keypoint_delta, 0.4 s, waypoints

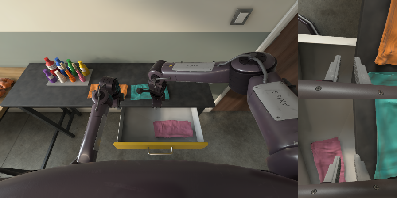R 39 662 378, 0 100 6, 0 -6 100, 25. L -175 662 378, 0 100 6, 0 -6 100, 25. Base. Head 0 57. Camera 1569, 0 84 54, 100 0 0

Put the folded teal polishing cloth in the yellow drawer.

R580521570 L570522567 B500500500 E500500
